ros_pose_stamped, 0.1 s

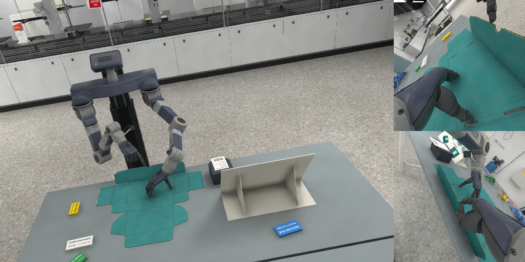R 400 28 880, 7 4 -100, 85 52 8, 0, tips 33 78 95, 28 115 120, 5 40 64, -10 38 59, -22 37 54. L 617 129 814, 2 -4 -100, 3 100 -4, 96, tips 15 12 123, 21 -106 124, 4 -107 125, -13 -107 122, -28 -104 102. Base. Camera 2021 159 1932, -86 13 -50, 23 96 -14
right_pose: {position: {x: 0.3997, y: 0.0280, z: 0.8799}, orientation: {x: 0.491, y: 0.870, z: 0.035, w: 0.021}}
right_gripper: {position: 0.0000}
right_thumb: {thumb_x: 0.0332, thumb_y: 0.0776, thumb_z: 0.0945}
right_index: {index_x: 0.0279, index_y: 0.1148, index_z: 0.1196}
right_middle: {middle_x: 0.0055, middle_y: 0.0401, middle_z: 0.0640}
right_ring: {ring_x: -0.0099, ring_y: 0.0378, ring_z: 0.0589}
right_little: {little_x: -0.0219, little_y: 0.0375, little_z: 0.0545}
left_pose: {position: {x: 0.6174, y: 0.1287, z: 0.8142}, orientation: {x: 0.016, y: 1.000, z: -0.020, w: 0.013}}
left_gripper: {position: 0.0960}
left_thumb: {thumb_x: 0.0155, thumb_y: 0.0122, thumb_z: 0.1229}
left_index: {index_x: 0.0211, index_y: -0.1057, index_z: 0.1242}
left_middle: {middle_x: 0.0043, middle_y: -0.1067, middle_z: 0.1252}
left_ring: {ring_x: -0.0125, ring_y: -0.1069, ring_z: 0.1216}
left_little: {little_x: -0.0281, little_y: -0.1044, little_z: 0.1022}
base: {forward: 0.0000, left: 0.0000, turn_left: 0.000}

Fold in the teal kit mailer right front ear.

right_pose: {position: {x: 0.3869, y: -0.0141, z: 0.8781}, orientation: {x: 0.452, y: 0.891, z: 0.033, w: 0.016}}
right_thumb: {thumb_x: 0.0329, thumb_y: 0.0778, thumb_z: 0.0951}
right_index: {index_x: 0.0288, index_y: 0.1103, index_z: 0.1213}
right_middle: {middle_x: 0.0054, middle_y: 0.0402, middle_z: 0.0647}
right_ring: {ring_x: -0.0099, ring_y: 0.0373, ring_z: 0.0590}
right_little: {little_x: -0.0214, little_y: 0.0377, little_z: 0.0548}
left_pose: {position: {x: 0.6150, y: 0.1288, z: 0.7867}, orientation: {x: 0.013, y: 1.000, z: -0.003, w: 0.001}}
left_gripper: {position: 0.0886}
left_thumb: {thumb_x: 0.0178, thumb_y: 0.0044, thumb_z: 0.1249}
left_middle: {middle_x: 0.0008, middle_y: -0.1126, middle_z: 0.1267}
base: {forward: -0.0002, left: 0.0002, turn_left: 0.000}
